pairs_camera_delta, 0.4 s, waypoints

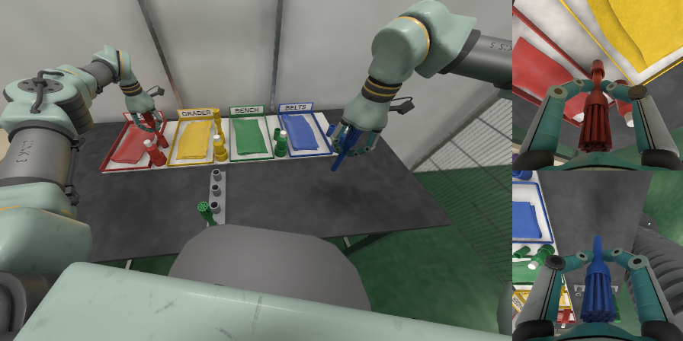R 239 -60 458, 0 61 79, -39 73 -56, 13, tips 0 -15 146, 14 7 146, -11 6 147. L -420 -178 704, 0 61 79, 99 11 -8, 12, tips 0 13 146, 13 -8 146, -13 -8 146. Base. Head 8 52. Camera 1385, 0 -61 -79

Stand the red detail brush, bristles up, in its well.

R: position x=+0 y=+0 z=+0 rotation rx=+0.0 ry=+0.0 rz=+0.0 grip=-12 thumb thumb_x=+1 thumb_y=+9 thumb_z=-5 index index_x=-11 index_y=-7 index_z=-7 middle middle_x=+9 middle_y=-4 middle_z=-4 | L: position x=+0 y=+6 z=+8 grip=-12 thumb thumb_x=+0 thumb_y=-12 thumb_z=-6 index index_x=-14 index_y=+8 index_z=-8 middle middle_x=+15 middle_y=+9 middle_z=-9 | base forward=+0 left=+0 turn_left=+0.0
